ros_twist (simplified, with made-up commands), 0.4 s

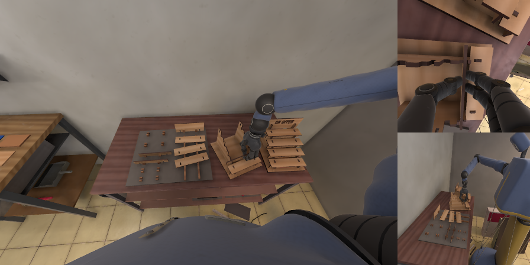R 518 -317 78, -7 -1 -100, -94 -33 7, 1, tips 0 -12 176, 15 11 178, -15 11 178. Camera 131 -11 793, 63 -3 -78, -5 -100 0

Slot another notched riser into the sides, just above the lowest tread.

twist: {linear: {x: 0.000, y: 0.000, z: 0.002}, angular: {x: 0.00, y: 0.00, z: 0.00}}
gripper: {position: 0.011}
thumb: {thumb_x: 0.000, thumb_y: -0.034, thumb_z: 0.006}
index: {index_x: 0.000, index_y: 0.030, index_z: 0.004}
middle: {middle_x: 0.000, middle_y: 0.034, middle_z: 0.005}
